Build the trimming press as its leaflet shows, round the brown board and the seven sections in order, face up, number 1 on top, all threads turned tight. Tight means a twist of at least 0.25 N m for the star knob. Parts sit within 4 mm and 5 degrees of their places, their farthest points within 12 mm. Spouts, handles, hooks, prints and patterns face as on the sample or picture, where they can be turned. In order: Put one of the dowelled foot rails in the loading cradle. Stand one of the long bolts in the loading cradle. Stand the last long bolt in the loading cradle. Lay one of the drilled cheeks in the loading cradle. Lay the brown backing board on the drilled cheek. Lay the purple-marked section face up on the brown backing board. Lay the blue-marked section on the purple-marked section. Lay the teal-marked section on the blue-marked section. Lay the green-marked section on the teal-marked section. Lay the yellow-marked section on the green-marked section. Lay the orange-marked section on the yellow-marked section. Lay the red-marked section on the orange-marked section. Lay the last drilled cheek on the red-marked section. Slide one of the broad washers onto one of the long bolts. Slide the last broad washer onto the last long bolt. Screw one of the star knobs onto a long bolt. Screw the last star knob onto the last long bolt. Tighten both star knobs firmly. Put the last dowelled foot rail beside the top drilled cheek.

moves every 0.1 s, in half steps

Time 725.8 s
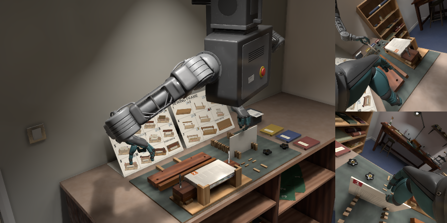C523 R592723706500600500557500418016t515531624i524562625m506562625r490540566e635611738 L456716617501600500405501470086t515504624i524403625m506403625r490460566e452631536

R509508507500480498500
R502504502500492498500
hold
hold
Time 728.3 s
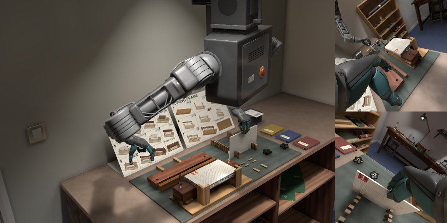C523 R592729706501600500562499421000t515539624i524553625m506554625r490540561e633617738 L456716617501600500405501470086t515504624i524403625m506403625r490460566e452631536

R500450500r500501497
R500434500
R493432495r500501497
R480446486
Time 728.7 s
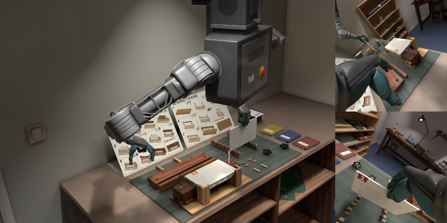C523 R592716705501600500562499421000t515540624i524553625m507554625r490541558e636609738 L456716618501600500405501470086t515504624i524403625m506403625r490460566e452631536

R459468467
R431486448500502500500i498492497r500501498
R409494433500512500500e450570512
R389498431498528500500e440572513
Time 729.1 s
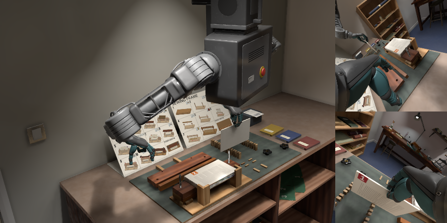C523 R577713694501600500557499418000t515540624i524554625m507554625r490542556e631617739 L456716617501600500405501470086t515504624i524403625m506403625r490460566e452631536

R380494440498544502500
R373492451498556502500
R372488459498566502500
R369486469498574502500
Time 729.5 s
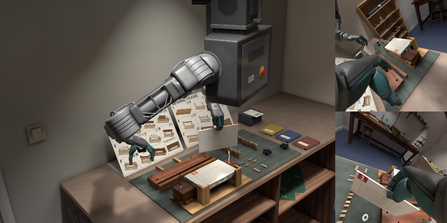C523 R551712684500600499520499402000t515540624i524553625m507554625r490542556e619629740 L456716617501600500405501470086t515504624i524403625m506403625r490460566e452631536

R378482474498580504500
R390482475498582504500
R404482473498582504500
R417480470498584504500
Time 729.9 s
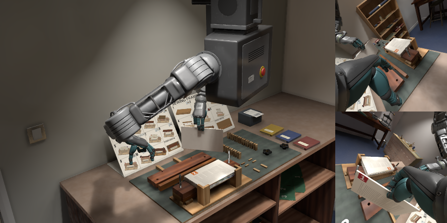C523 R531709680498600499471498404000t515540624i524553625m507554625r490542556e614635739 L456716617501600500405501470086t515504624i524403625m506403625r490460566e452631536

R432480464499584506500e506532481
R446480458499582506500e521560456
R458482449500582504500e528582435
R470482446502582504500e525590420
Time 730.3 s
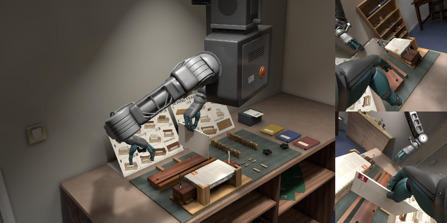C523 R519705671496600500423497436000t515540624i524553625m507554625r490542556e616646731 L456716617501600500405501470086t515504624i524403625m506403625r490460566e452631536

R481482441504582504500
R492482431504582504500
R503482422504582504500
R514482415504582504500
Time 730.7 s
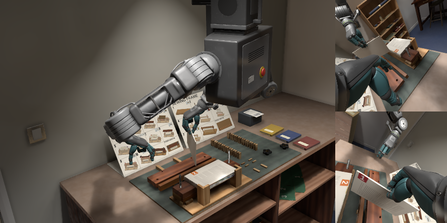C523 R517701656494600505400495494000t515540624i524553625m507554625r490542556e619665708 L456716617501600500405501470086t515504624i524403625m506403625r490460566e452632536

R527484406504582502500
R542486394504582500500e514540310
R554486383506580501500e511516318
R564488380506576501500e511496332
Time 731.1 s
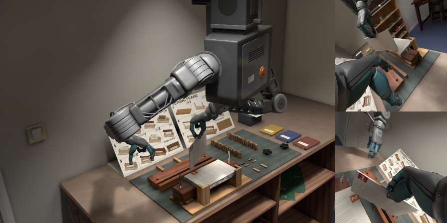C523 R525698634497600509413493549000t515540624i524553625m507554625r490542556e622675671 L456716617501600500405501470086t515504624i524403625m506403625r490460566e452631536

R570490379504568500500e511482350
R575494386504558500500e526462364
R570498397502546500500e536448379
R559500420502526498500e540446412
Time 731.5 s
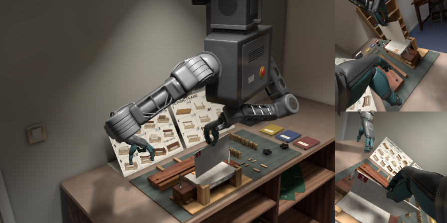C523 R539697612501599512438491578000t515540624i524553625m507554625r490542556e627668643 L456716617501600500405501470086t515504624i524403625m506403625r490460566e452631536

R540500448e534460450
R521502474e521478478
hold
hold
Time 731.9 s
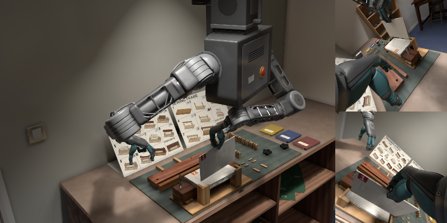C523 R543697607501599513439491578000t515540624i524553625m507554625r490542556e631663636 L456716617501600500405501470086t515504624i524403625m506403625r490460566e452631536

hold
hold
R505506494
R507514491
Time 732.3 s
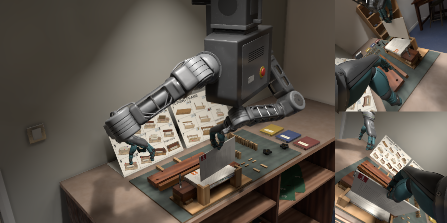C523 R544698607501599512438491578000t515540624i524553625m507554625r490542556e632663636 L456716617501600500405501470086t515504624i524403625m506403625r490460566e452631536

R507518491
R502518496
R500516498
R498514498
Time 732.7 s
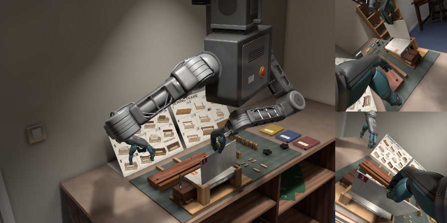C523 R544701606501599512438491578000t515540624i524553625m507554625r490542556e632663637 L456716617501600500405501470086t515504624i524403625m506403625r490460566e452631536

R496510496
R494508497498500500500
R493506505490500497500
R496506518485500494500
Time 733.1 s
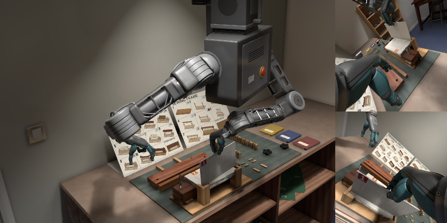C523 R543703606503600508438495579000t515540624i524554625m507554625r490542556e631663637 L456716617501600500405501470086t515504624i524403625m506403625r490460566e452631536

R497508524481500492500
R497510526477502489500
R486514535464502482500
R477518544451502472500
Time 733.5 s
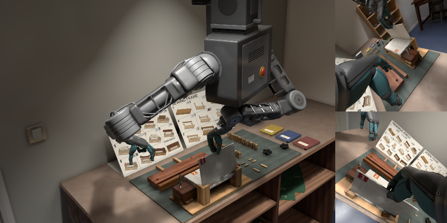C523 R542706612513598487440518578000t515540624i524553625m507554625r490542556e633663639 L456716617501600500405501470086t515504624i524403625m506403625r490460566e452631536

R464524552449502468500
R457530556455500469500
R456540553468500478500e441532503
R460546550481500488500e448542536
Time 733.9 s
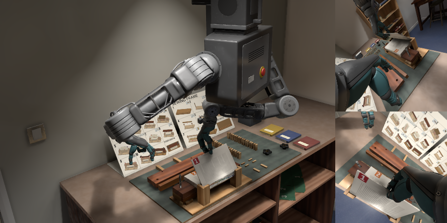C523 R534712621531587461447550569000t515540624i524554625m507554625r490542556e625666636 L456716617501600500405501470086t515504624i524403625m506403625r490460566e452631536

R467554545491500493500e457536541
R471558539493500493500
R476562530493500495500e471520525
R479564526493500495500e473524545
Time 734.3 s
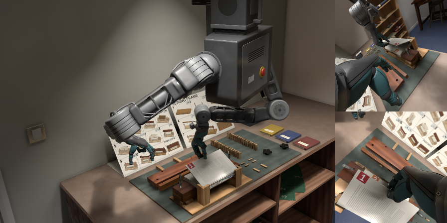C523 R529724628535583456449556565000t515541623i524555626m507555626r490542556e617672642 L456716617501600500405501470086t515504624i524403625m506403625r490460566e452631536

R486560519494500495500e475524558
R490552513496500496500t502514495i497488496m498490495r500501500e480520554
R495538506498500498500e489514541
R498524504498500500500e495508530
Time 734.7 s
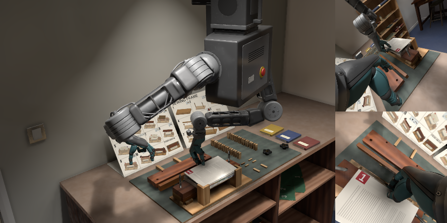C523 R527733631538580453451560563001t515541623i524558627m506557627r490543555e612676653 L456716617501600500405501470086t515504624i524403625m506403625r490460566e452631536

Re500502516
hold
hold
R502504500504500502500t502510496i498490496m500491495e503502508
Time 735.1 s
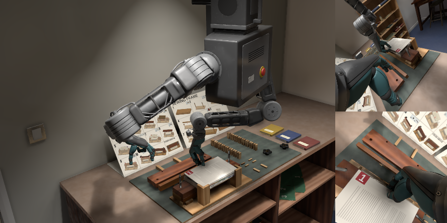C523 R527734631538580453451561563001t515541623i524558627m506556627r490543556e611677655 L456716617501600500405501470086t515504624i524403625m506403625r490460566e452631536

R502502498506500505500t501503499i499497499m500497499e504504519
R502502498511500509500t500499500i500501500m500501500e509504529
R504502496517500514500t500497500i500504500m499504500
R506502497522500519500t500496500i500506500m499505499
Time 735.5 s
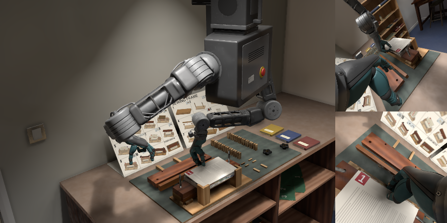C523 R527734631532585459448552567006t514538623i524558626m505559627r490543556e613677659 L456716617501600500405501470086t515504624i524403625m506403625r490460566e452632536

R507500493526500521500t501487500i501515499m500512498r500498504
R507500493526500519500t501485501i500514499m501511498r500497506
R505498493522500517500t501491501i500506499r500498507
R500498496515500512500t500499501i499498500m501501500r500499506
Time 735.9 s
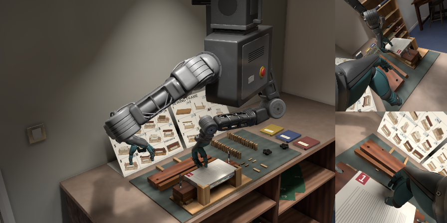C523 R528734630521594474442533575031t515524624i524571625m506570625r490541562e617676659 L456716617501600500405501470086t515504624i524403625m506403625r490460566e452632536

Rt500502500i500496500m500497500
R500500500i500497500r500500503
Rm500498500
R500498502t500494500i500506500m500506500
R493484511500498500500t500481500i500518500m500518500e495502511
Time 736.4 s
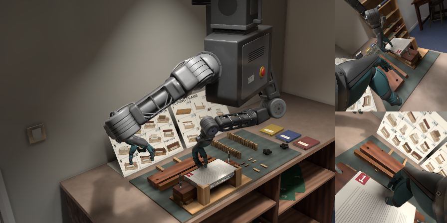C523 R528734630520595475442532575028t515525624i524569625m506569625r490540566e618676659 L456716617501600500405501470086t515504624i524403625m506403625r490460566e452631536

R485472522500492500500t500471500i500529500m500529500
R488472533502468502500t500475500m500524500
R500482538504442504500i500514499
R510492550505424509500m500505500
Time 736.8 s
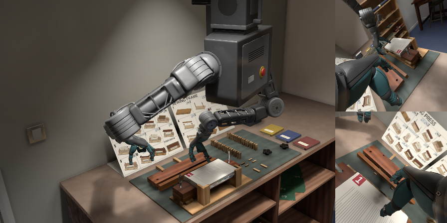C523 R526730635522595479431531566084t515497625i524596626m506597625r490540566e617676668 L456716617501600500405501470086t515504624i524403625m506403625r490460566e452631536

R517498558505418509500i500502500e521482629
R525502565503418508500
R526504569501418510500
R528506570499416510500
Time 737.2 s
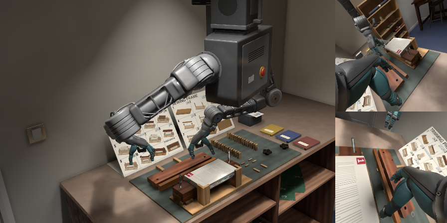C523 R530730648524597495405524519090t515494625i524600625m506599626r490540566e622670695 L456716617501600500405501470086t515504624i524403625m506403625r490460566e452631536

R532510574499416510500
R532512574497416510500
R534514574495416509500
R532516572493418507500
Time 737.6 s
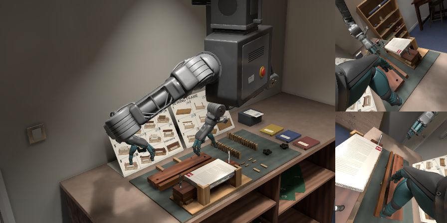C523 R536732665514599507413516454090t515494625i524600625m506599626r490540566e623655720 L456716617501600500405501470086t515504624i524403625m506403625r490460566e452631536

R532520572493422507500
R529520568493426505500
R527522565493430505500e468448551
R525522561492430503500
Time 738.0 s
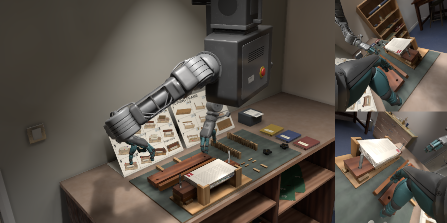C523 R542735677507599508443511419090t515494625i524600626m506599626r490540566e618641734 L456716617501600500405501470086t515504624i524403625m506403625r490460566e452631536

R527526561492426503500
R526530557490422503500
R524538555490420501500
R521542547492422501500
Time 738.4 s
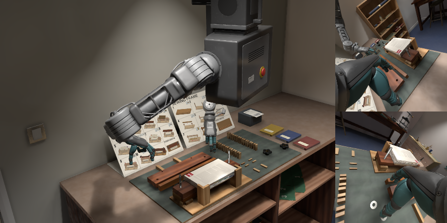C523 R547742691501600503498503400090t515494625i524600626m506599626r490540566e612640737 L456716618501600500405501470086t515504624i524403625m506403625r490460566e452631536

R513538530492438499500
R506530515494456499500
R501518506498478500500
R502510502500490500500
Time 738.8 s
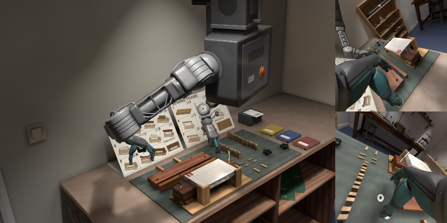C523 R549748695500600499530499405090t515494625i524600626m506599626r490540566e604645735 L456716617501600500405501470086t515504624i524403625m506403625r490460566e452631536

hold
R500500500
hold
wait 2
Rt500499500i498501500m499491499
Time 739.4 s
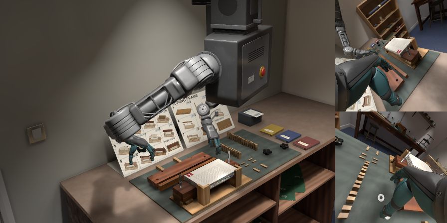C523 R549748695501600499532499405090t515494625i524600625m506599625r490540566e604645735 L456716617501600500405501470086t515504624i524403625m506403625r490460566e452631536

Rt500497499i495503499m499470490
Rt500495499i493505499m499452470
Rt500495499i494505499m500458458
Rt500496499i496503499m501478465
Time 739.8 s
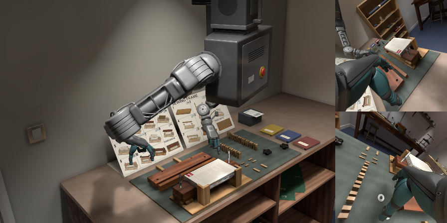C523 R549748695501600499532499405073t515489623i517606624m505547589r490540566e604645735 L456716617501600500405501470086t515504624i524403625m506403625r490460566e452631536

Rm501493483
Rm501498493
Rm500499495
R500502500t500508502i500493502 L502498502500494500500
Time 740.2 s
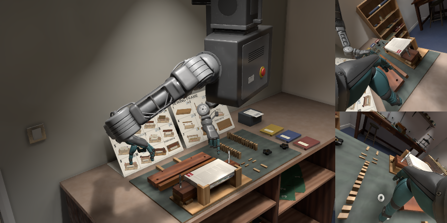C523 R549748695501600499532499405072t515488623i515605624m506543576r490540566e604645735 L456716617501600500405501470086t515504624i524403625m506403625r490460566e452631536

R500506500t500512502i500488502 L509496507500480500500
R502512500502502500500t500512501i500488501 L520496516500460500500
R502514500t500510498i500489495 L537506532500442500500
R502514500t500509493i500490489 L551516548500430500500
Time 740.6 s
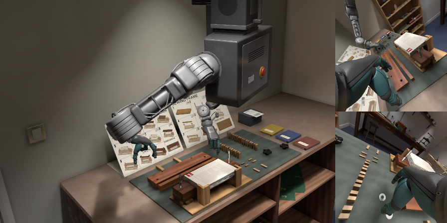C523 R549751695501600500531500405047t515503624i515588623m506543575r490540566e604646735 L461716622501600500418501442086t515504624i524403625m506403625r490460566e454631532

R500512502t500511486i501488483 L562526555500426500500
R500512502t501511484i501489487 L566530558502428502500
Rt501511488i501490493 L566534558502432500500e522542504
R500504500t501512495i501490499 L566534558502436500500e540566505
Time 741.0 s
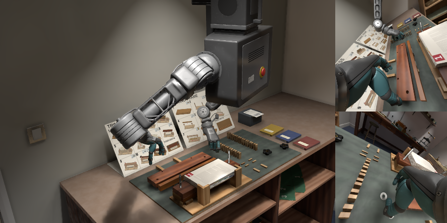C523 R549753695501600500531500405028t516516608i516575608m506543575r490540566e603647734 L472721632501600499451500413086t515504624i524403625m506403625r490460566e457636532

Rt501508498i501495500 L566536556502436500500e560586507
Rt500503500i500496500 L564538556502436500500e575596511
Ri500498500 L562540555502436500500
L566546558500430502500
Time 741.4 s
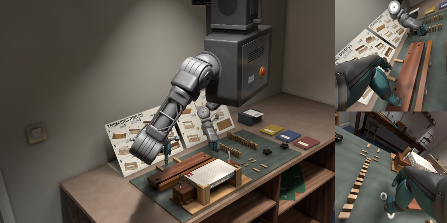C523 R549753695501600500531500405017t517523607i517568608m506543575r490540566e603647734 L487730645501600501499501400086t515504624i524403625m506403625r490460566e471654534

Rt500502500 L570550560500424502500
R502500502t500502499i500497499m500500499r500500499 L568552556500422502500
Rt501503500i500499500r501500500 L557550549500426502500
Ri500501500 L539542533498442502500
